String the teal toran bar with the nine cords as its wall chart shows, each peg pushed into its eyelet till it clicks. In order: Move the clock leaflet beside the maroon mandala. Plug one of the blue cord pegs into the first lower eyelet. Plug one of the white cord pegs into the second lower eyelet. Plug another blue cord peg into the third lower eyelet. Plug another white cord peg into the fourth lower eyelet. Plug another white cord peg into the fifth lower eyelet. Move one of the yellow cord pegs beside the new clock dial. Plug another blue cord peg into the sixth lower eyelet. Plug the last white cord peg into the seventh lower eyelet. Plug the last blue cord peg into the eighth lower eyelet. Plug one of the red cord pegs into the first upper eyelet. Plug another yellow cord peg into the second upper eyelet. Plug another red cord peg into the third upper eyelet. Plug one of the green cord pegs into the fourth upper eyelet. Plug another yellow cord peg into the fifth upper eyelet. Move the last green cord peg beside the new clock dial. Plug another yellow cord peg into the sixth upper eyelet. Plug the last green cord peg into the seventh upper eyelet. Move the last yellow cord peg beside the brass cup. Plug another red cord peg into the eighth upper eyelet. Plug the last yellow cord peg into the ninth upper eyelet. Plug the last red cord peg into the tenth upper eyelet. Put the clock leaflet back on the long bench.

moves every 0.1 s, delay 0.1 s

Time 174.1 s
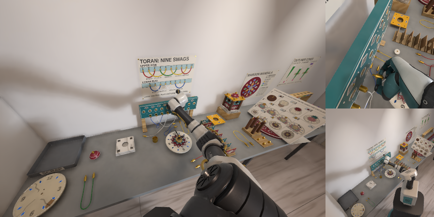C536 R526636420445579526583550524002t518534606i519557608m506545563r490543556l479542551e555601323 E455535

hold
hold
R499498502498504500500
R498498506497507500500
R496498508497508499500
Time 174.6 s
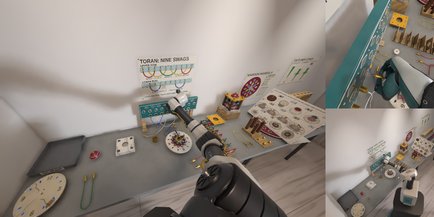C536 R527636420446580527584550520002t518534606i519557608m506545563r490543556l479542552e554600324 E455535

R496499506498506499500
R497498504
R499498503
R499497503
R498498504
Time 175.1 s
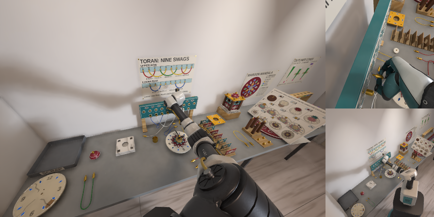C536 R526636423448581528586550513002t518534606i519557608m506545563r490543556l479542552e545600327 E455535

R497497505
R498498505
hold
Rt501505498i501494497
R499498499i501493497
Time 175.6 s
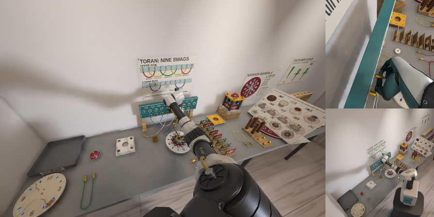C536 R525636426448581528586550513002t517534606i519557608m506545563r490543556l479542552e541599329 E455535

Rt501507497i501492496l500500499
hold
Rt501509496i502491495
R499498500i502490494
R499498501
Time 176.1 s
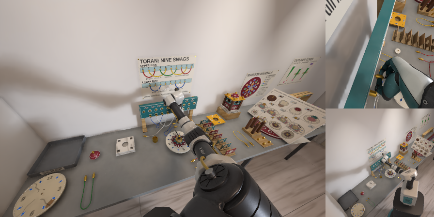C536 R525636426448581528586550513002t517534606i519557608m506545563r490543556l478542551e541599329 E455535

R499498501
hold
hold
R499498499t502507497i501493496
R500498498t501502499i501497499
R500498497t500499500i500501500
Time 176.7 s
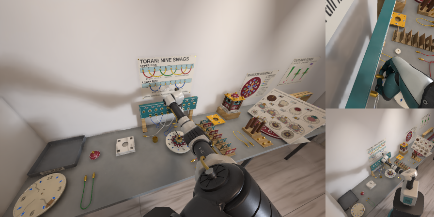C536 R525636427448581528586550513002t516534606i518557608m506545563r490543556l478542551e540598329 E455535

R500498496t500497500i500503500
R501498491
R503499486
R504500483t500501500
R503501484t500501500i500501500m500500501
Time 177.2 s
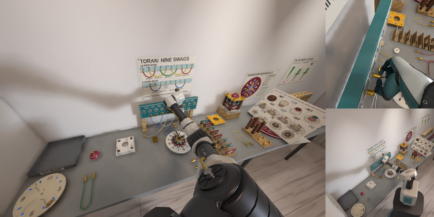C536 R526636423449581529586550513006t516531606i518560608m506545563r490543556l478542551e544600327 E455535

R501500488m500499505r500498503l500499501
R500499494t501500500m500498507r500498506l500498505
Rm500498508r500499505l500499504
Rm500500506r500500503l501499506
Rm500500504r500500502
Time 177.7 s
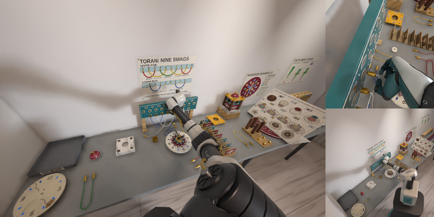C536 R526637420448581529586550513005t517532606i518561608m506543571r490541561l478540555e550601325 E455535

Rt500505500i500495500r500499505l501499504
hold
R500498499i500495500m500500501
Ri501495500
Ri501495499
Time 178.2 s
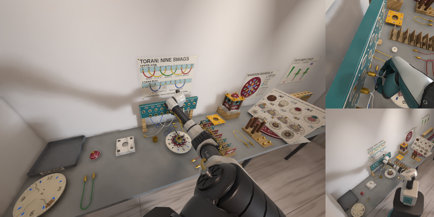C536 R526637420448581528586550513000t517537606i518556608m506543574r490540566l479539559e550601325 E455535

Rt501496500i501495499
Rt500496500i500495499
Ri500496499
Rt500500501i499500500
Rt501506498i501497498m500500499r500501499l500500499
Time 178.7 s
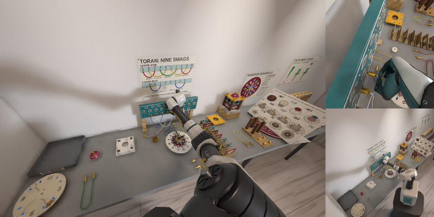C536 R526637420448581528586550513000t517534606i519549607m506543574r490540566l479539559e549601325 E455535

R499498501t501511495i501493495m500500497r500500497l500500497
R498497504t501513493i502490493l501500497
R497496507m500500497r500500497
R497496509t501512494m500500497r500500497l501501497
R496497509i502490494m500500497r500500497
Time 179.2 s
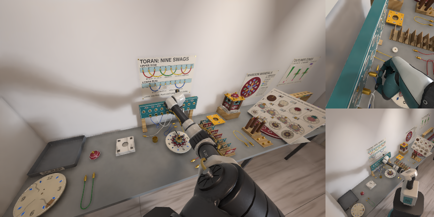C535 R526636422448581528586550513000t518537606i520549607m506543571r490540563l479539556e547601326 E455535

R496498508m500500497r500500497
Ri502489493m500500497r500500497l500500498
Rm500500497l500500498
Rm500500497r500501497
Rm500500497l500501499
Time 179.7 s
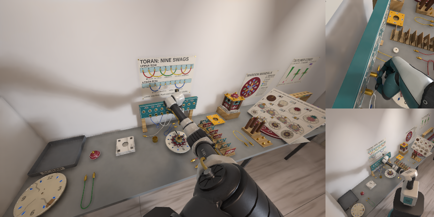C535 R525636424448581528586550513000t518537606i520549607m507543566r491540559l479540553e544600328 E455535

Rm500501498l500501499
Rm500501498r499501499
Rm500501499l500501499
Rm500501499r499501499
Rr500502499
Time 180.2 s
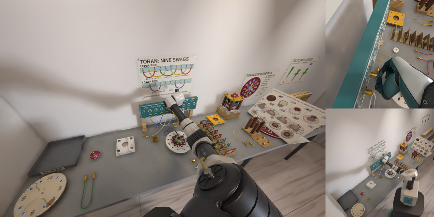C535 R525636424448581528586550513000t518537606i520549607m507545563r490541557l478541551e544600328 E455535

Rt501512493
hold
hold
hold
hold
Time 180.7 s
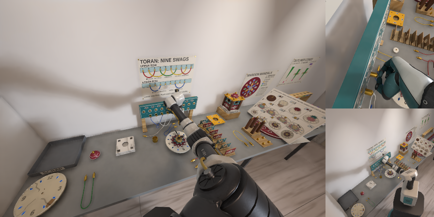C535 R525636424448581528586550513000t518537606i520549607m507545563r490543556l478542551e544600328 E455535

hold
hold
R499498501t501512494
R500498498500500500500t501506496i501497496m500499503r500499502l500499501
R500498497t500497499i499509500m500499504r500498506l501499503
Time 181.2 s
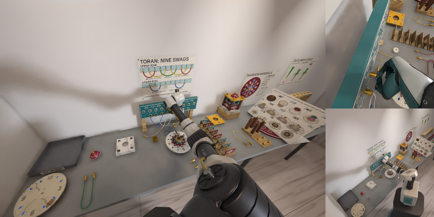C535 R526636423448581529586550513000t518537606i520549607m507545563r490543556l478542551e544600328 E455535

R501497497t500491500i498517501m500500508r500496507l501498507
R506490493500499500500t500490501i497517502m500500506r500498507
R510484486500497499500t500491502i498511501m500500506
R509482476500491495500t500496501i499503500m500499505r500501503l500500502
R503485466500483491500t500499500l500500502
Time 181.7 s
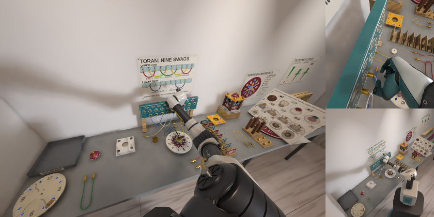C536 R528633419449581528586549515014t518527607i517568608m507544572r490540565l479539558e551600325 E455535

R496490455500474487500
R491493447500469484500
R487496443499466483500
R486497444498467483500
R488499453498472486500
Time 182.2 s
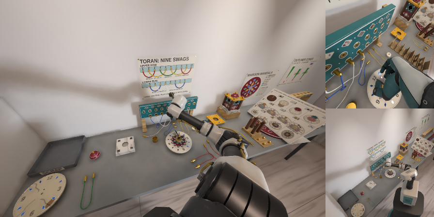C536 R525630397462592507580529552013t518527606i517567608m507543575r490540566l479539560e573594318 E455535

R490499464498479489500
R494499480498488494500
hold
hold
hold
